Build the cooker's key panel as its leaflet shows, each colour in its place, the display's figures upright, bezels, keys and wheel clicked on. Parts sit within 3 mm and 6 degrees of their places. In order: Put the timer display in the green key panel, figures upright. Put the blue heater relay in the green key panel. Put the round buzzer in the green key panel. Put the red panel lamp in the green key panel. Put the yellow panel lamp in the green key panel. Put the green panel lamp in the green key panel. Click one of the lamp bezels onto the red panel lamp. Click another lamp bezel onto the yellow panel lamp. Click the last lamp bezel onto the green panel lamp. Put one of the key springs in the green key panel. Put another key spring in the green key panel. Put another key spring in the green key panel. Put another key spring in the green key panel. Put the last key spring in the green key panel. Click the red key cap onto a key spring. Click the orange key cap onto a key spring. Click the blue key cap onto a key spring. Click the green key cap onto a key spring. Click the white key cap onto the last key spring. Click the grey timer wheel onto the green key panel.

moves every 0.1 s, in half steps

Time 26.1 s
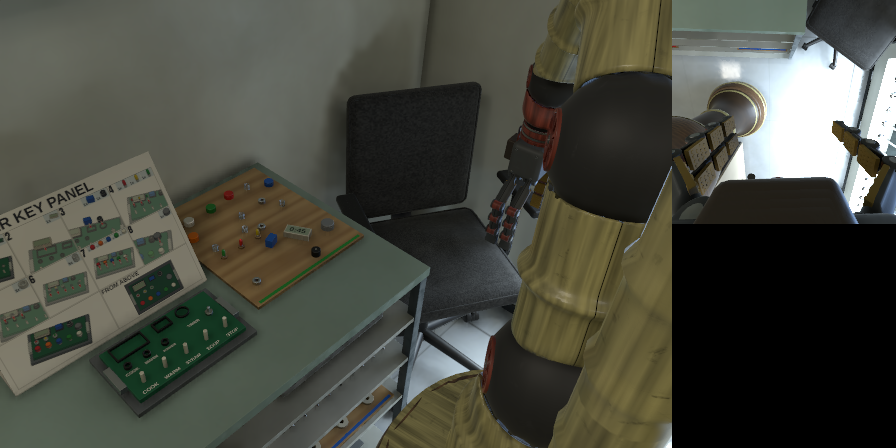C539 R584669460500600500564500577132e566525389

R500496497
B502497499
B507489498
B514479496
B521469494
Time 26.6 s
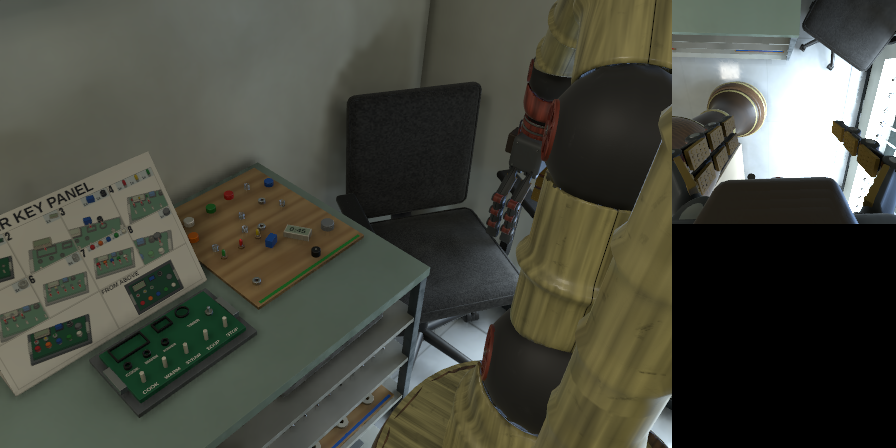C539 R586669466500600501565499576132e567525395

B526460492
B531452491
B534447490
B535445489
B535446489
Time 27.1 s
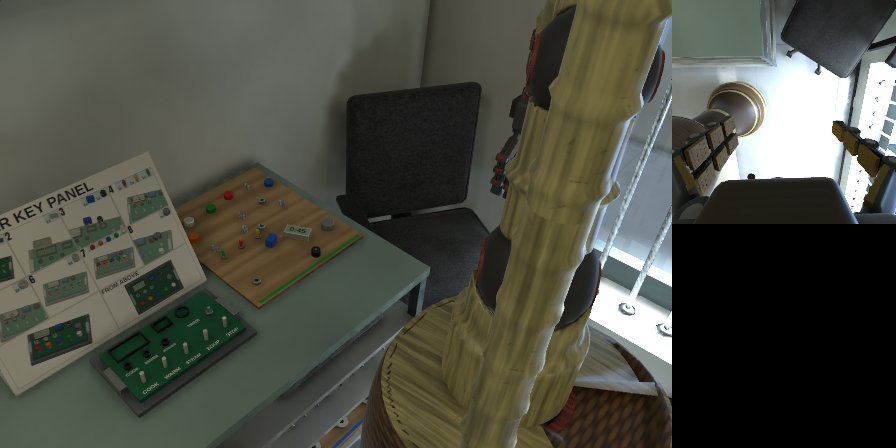C539 R595670498500600500568500574132e573525424

B534448490
B531453491
B527459492
B521468494
B515477496
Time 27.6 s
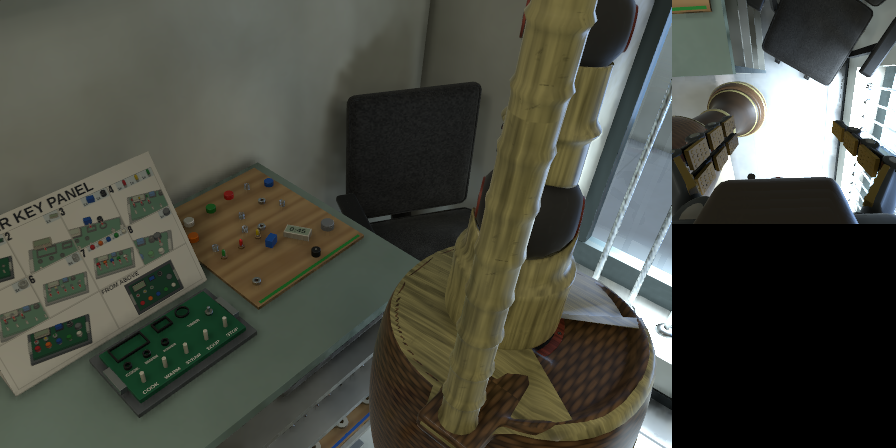C539 R604669523500600500570500572132e580524450

B508488498
hold
hold
hold
hold
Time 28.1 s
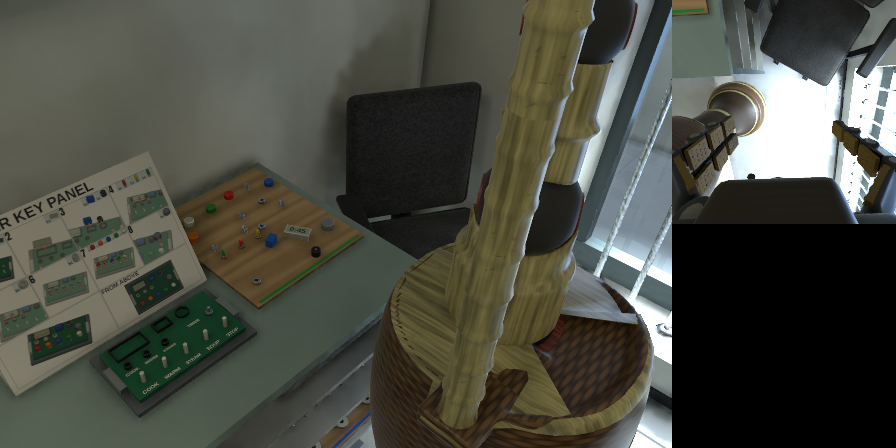C539 R604669523500600500570499572132e580524454

hold
hold
hold
hold
R499498496
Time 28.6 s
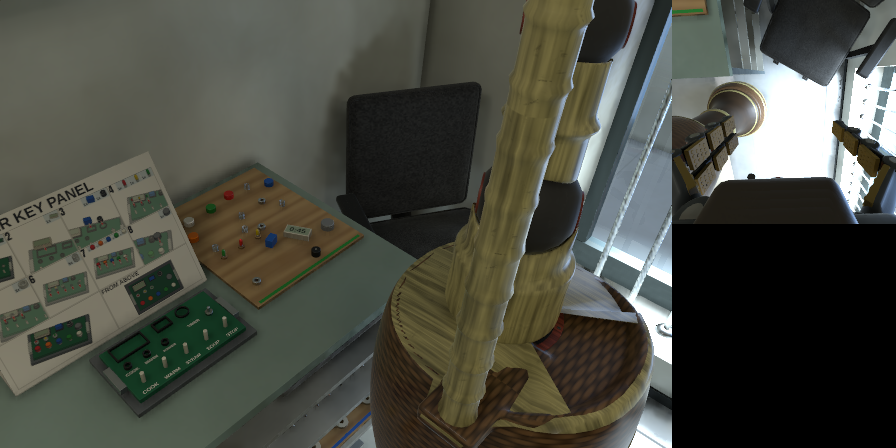C539 R604669524500600500570500572132e581525455

R500506497e502512506
R500516497e502522506
R500528497e501534504
R500538497e502544506
R499550496e503550510
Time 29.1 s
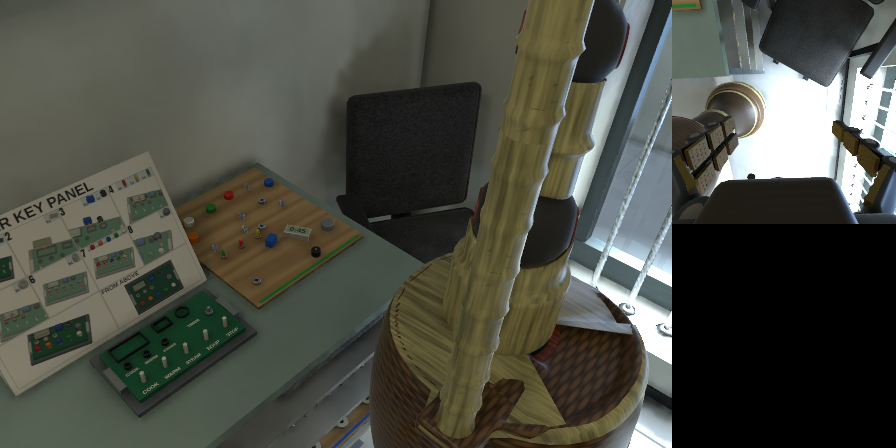C539 R604676524500600500570500572132e581531455

R500546497e502548509
R500538497e501544504
R500536497e500542503
R499538496e501544504
R499536496e501544504
